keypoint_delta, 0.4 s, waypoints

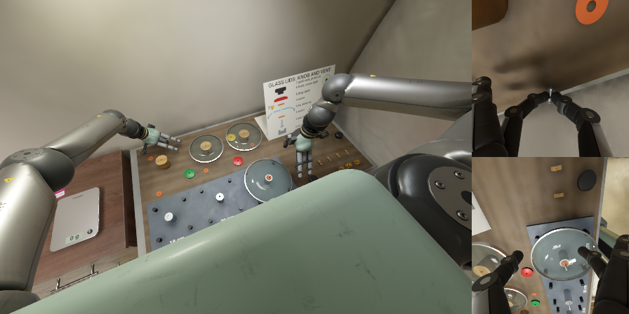R 238 575 349, -8 100 -2, 30 0 -95, 90, tips 0 -54 145, 23 101 130, 0 53 147, -23 103 129. L -393 697 511, 20 91 36, -94 7 33, 0, tips 0 10 145, 23 -94 136, 0 -8 146, -23 -94 136. Base. Camera 732, 0 86 51, 100 0 0

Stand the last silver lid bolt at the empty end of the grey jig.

R500500500498500504502500496t500500500i500502499m500500500r500500500 L500494500505500497496501500t500492496i500512507m500513494r500511507 B500500500
